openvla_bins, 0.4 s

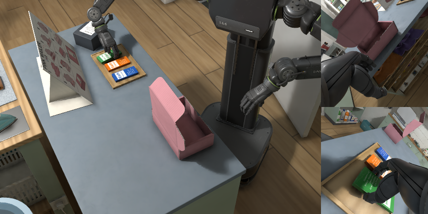R -234 -265 1858, 5 66 75, 57 59 -56, 46, tips 13 10 104, 20 69 105, 6 69 105, -8 34 52, -17 33 47. L 353 -2 1461, 5 66 75, 97 -22 13, 55, tips 13 -5 105, 18 -73 105, 3 -73 105, -11 -74 102, -23 -75 92. Base. Camera 2089, -5 -66 -75

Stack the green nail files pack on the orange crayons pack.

143 129 98 129 134 135 100 128 128 128 128 128 128 128 128 128 128 128 126 128 128 126 128 128 128 128 128 128 174 128 128 128 128 128 128 128 128 128 128 128 128 128 128 128 128 128 128
